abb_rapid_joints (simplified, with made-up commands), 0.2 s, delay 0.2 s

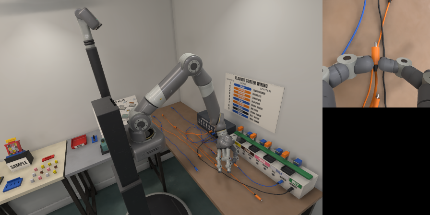R joints 15 46 0 117 117 -43 51, 479 -281 83, -8 -58 -81, -96 -17 22, 5, tips 0 -16 158, 30 98 175, 0 12 160, -30 98 175. Torso joints 844. Base. Camera -148 -779 882, 36 82 -45, 88 -46 -14
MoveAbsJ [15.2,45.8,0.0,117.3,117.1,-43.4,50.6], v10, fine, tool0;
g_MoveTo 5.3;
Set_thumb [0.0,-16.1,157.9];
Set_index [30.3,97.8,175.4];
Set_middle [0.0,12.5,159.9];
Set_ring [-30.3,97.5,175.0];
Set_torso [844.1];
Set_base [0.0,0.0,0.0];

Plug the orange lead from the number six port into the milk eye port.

MoveAbsJ [25.0,42.7,4.0,115.6,114.5,-39.3,26.5], v200, fine, tool0;
g_MoveTo 0.3;
Set_thumb [0.0,-10.7,154.7];
Set_index [30.3,97.4,175.7];
Set_middle [0.0,2.0,154.0];
Set_ring [-30.3,94.4,176.8];
